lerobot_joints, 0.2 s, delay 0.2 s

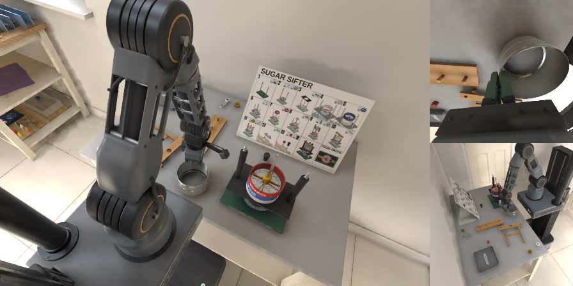R joints -3 25 140 -1 15 79, 348 13 78, 0 0 -100, -97 -26 0, 5. Torso joints 509. Base. Camera -36 -217 741, 57 25 -78, 45 -89 5
{"j1.pos": -2.7, "j2.pos": 25.1, "j3.pos": 139.6, "j4.pos": -0.8, "j5.pos": 15.5, "j6.pos": 78.7, "grip.pos": 6, "t1.pos": 509.4, "forward.pos": 0.0, "left.pos": 0.0, "turn_left.pos": 0.0}

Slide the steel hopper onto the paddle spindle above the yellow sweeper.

{"j1.pos": -1.3, "j2.pos": 16.8, "j3.pos": 140.4, "j4.pos": -0.6, "j5.pos": 23.0, "j6.pos": 77.1, "grip.pos": 0, "t1.pos": 509.5, "forward.pos": 0.0, "left.pos": 0.0, "turn_left.pos": 0.0}
